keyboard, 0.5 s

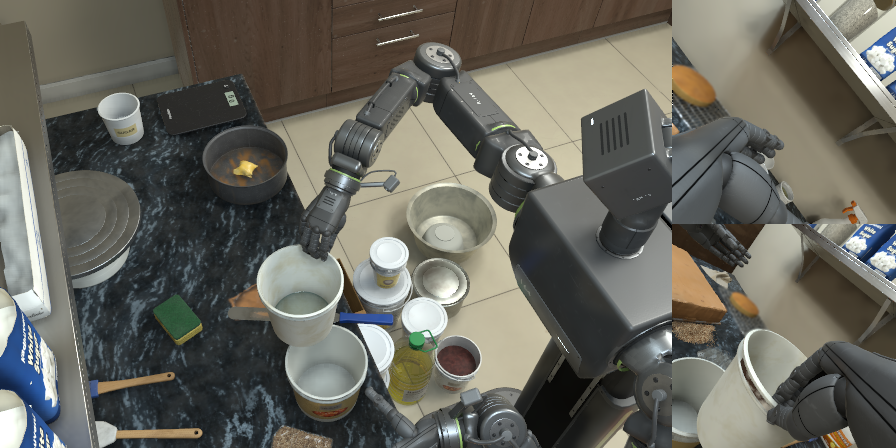R -11 946 678, -13 96 -25, -48 -28 -83, 0, tips 13 34 104, 16 45 105, 4 45 105, -11 48 102, -23 41 92. L 36 909 354, -88 -1 47, 47 -13 87, 81, tips 13 10 103, 18 -89 104, 3 -89 105, -11 -90 102, -24 -88 86. Camera 1255, 1 79 62, 100 -1 0

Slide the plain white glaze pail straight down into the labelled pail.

R> d23 f2 s45 q9 l1 L> s1
